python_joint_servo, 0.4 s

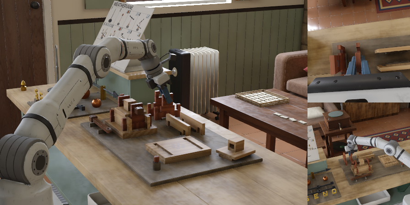R joints -38 58 43 -18 61 46, 732 444 91, 43 -1 -90, -3 -100 0, 12. Torso joints 329. Camera -200 -1223 646, 44 85 -29, 89 -46 0
arm.servo_j([-0.659, 1.005, 0.746, -0.318, 1.062, 0.797])
arm.gripper.move(0.012)
torso.move(0.329)

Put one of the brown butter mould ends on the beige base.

arm.servo_j([-0.629, 0.799, 1.007, -0.284, 0.951, 0.607])
arm.gripper.move(0.000)
